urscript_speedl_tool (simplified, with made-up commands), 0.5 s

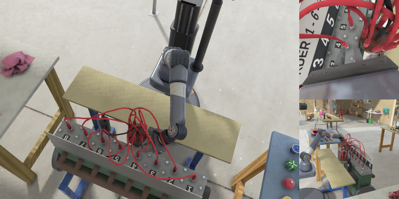R 30 1295 466, -62 78 -6, -9 1 100, 27. Base. Camera 1419, 4 87 50, 100 -4 0

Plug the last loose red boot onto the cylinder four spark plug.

speedl(in_tool([-0.135, 0.097, -0.141, 0.14, -0.52, -0.21]), a=5)
rq_move(191)
set_base([0.000, 0.000, 0.000])
